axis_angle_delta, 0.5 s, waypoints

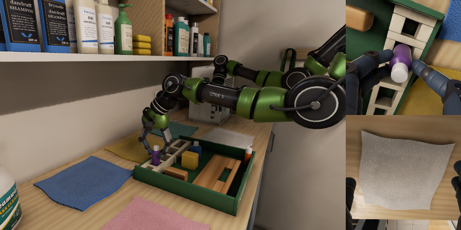R 621 -276 129, 0 0 -100, 9 -100 0, 126, tips 0 -75 146, 12 74 147, -12 74 147. L 703 155 77, 0 1 -100, 98 21 0, 21, tips 0 18 145, 12 -21 146, -12 -20 146. Base. Camera 371 696 386, 43 -86 -27, -89 -45 2

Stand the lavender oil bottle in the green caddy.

right position: 0.0 0.0 0.0
left position: 0.0 0.0 -1.4; rotation: -0.99 -0.14 -0.01 0.4; gripper: 0.6; thumb: 0.0 -0.9 -0.3; index: 0.0 0.8 -0.2; middle: 0.0 0.7 -0.2
